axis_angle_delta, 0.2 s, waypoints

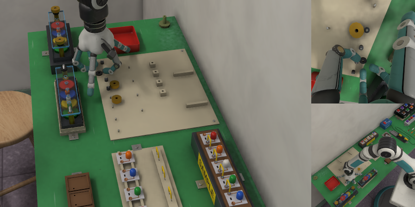R 547 137 12, 0 0 -100, -56 83 0, 30, tips 0 -23 133, 112 -36 130, 14 19 132, -14 19 133, -113 -37 129. Base. Camera 64 -922 904, 41 63 -66, 85 -53 1

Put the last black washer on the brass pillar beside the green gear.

position: 0.0 0.0 -0.9; rotation: 0.16 -0.96 -0.20 0.1; gripper: 3.0; thumb: 0.0 0.0 0.0; index: 0.2 0.0 -0.1; middle: 0.0 0.0 0.1; ring: 0.0 0.0 0.0; little: -0.1 0.0 -0.1
